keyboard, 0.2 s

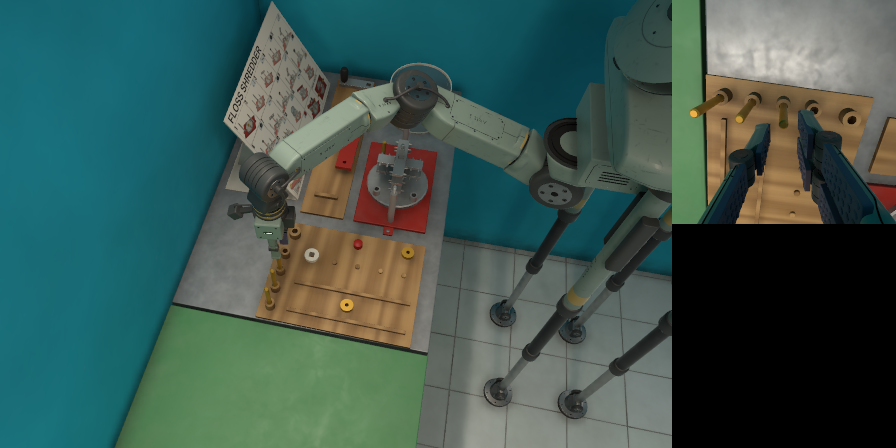R -129 1079 631, 0 100 0, 8 -1 100, 25. Base. Camera 2009, 0 84 54, 100 0 0

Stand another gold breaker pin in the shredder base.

> s1
